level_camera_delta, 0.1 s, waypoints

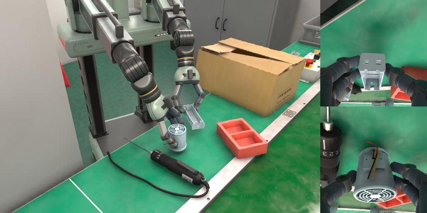R 44 517 649, 48 87 -12, 25 -1 97, 48, tips 0 -33 145, 12 33 146, -12 32 146. L 97 511 798, 7 86 -51, 97 7 24, 30, tips 0 22 145, 12 -26 146, -12 -25 146. Camera 575, -1 53 85, 100 1 0

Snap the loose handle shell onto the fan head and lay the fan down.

R507471502526520493486t500534487i500471492m500472492 L490469498502483532486t500476491i500519494m500520494
